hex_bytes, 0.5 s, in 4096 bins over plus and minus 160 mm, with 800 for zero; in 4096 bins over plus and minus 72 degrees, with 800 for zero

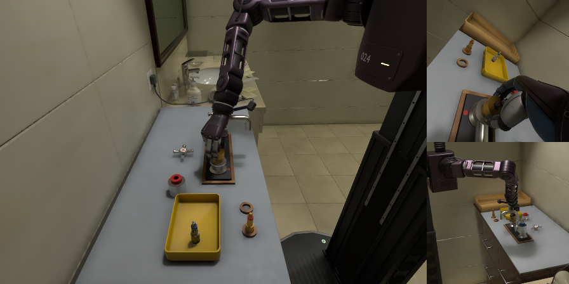R 1 407 573, -1 100 0, -50 0 -87, 34, tips 14 16 104, 20 62 105, 6 62 105, -8 34 48, -18 34 44. Base. Camera 1321, -2 54 84, 100 3 0

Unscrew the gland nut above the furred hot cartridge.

8037F380380480BC486917F278880280185A7F78028708028017FE82A7FC7F3826800800800
